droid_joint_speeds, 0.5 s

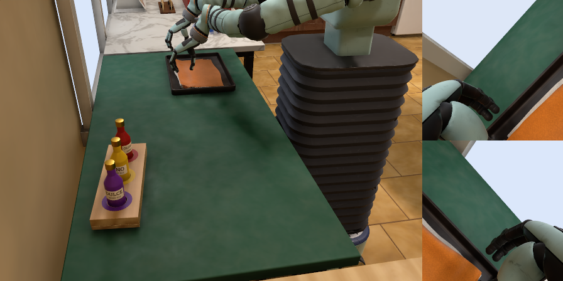R joints 25 49 -23 96 58 -73 46, 525 -320 78, 0 0 -100, 100 8 0, 38, tips 13 14 104, 18 64 105, 4 65 106. L joints 72 4 -76 66 57 -92 115, 510 -105 78, 0 0 -100, -100 -8 0, 38, tips 13 -14 104, 18 -65 105, 4 -65 105. Torso joints 306. Base. Camera 538 1165 604, -8 -83 -55, -100 10 0

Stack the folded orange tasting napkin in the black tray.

[-0.52, -0.02, 0.11, 0.36, -0.57, 0.42, 0.08, 0.50, 0.000, 0.000, 0.000, 0.000, 0.000, 0.000, 0.000, 0.000, 0.000, 0.00, 0.00, 0.00, -0.01, 0.00, 0.01, -0.01, 0.52, 0.000, 0.000, 0.000, 0.000, 0.000, 0.000, 0.000, 0.000, 0.000, 0.000, 0.000, 0.000, 0.000]
